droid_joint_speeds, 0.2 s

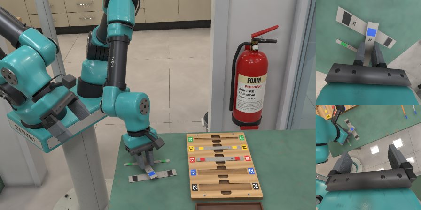R joints -3 5 122 -15 19 161, 540 -308 250, 56 23 -80, 46 -89 7, 94. L joints -35 53 104 -47 27 -126, 604 -133 29, 24 -10 -96, -37 -93 0, 21. Camera 1181 -665 752, -58 61 -55, 75 66 -6

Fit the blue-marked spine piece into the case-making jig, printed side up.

[0.00, 0.00, 0.00, 0.00, 0.00, 0.00, 0.00, -0.05, -0.13, -0.12, 0.34, 0.19, -0.33, 1.00]
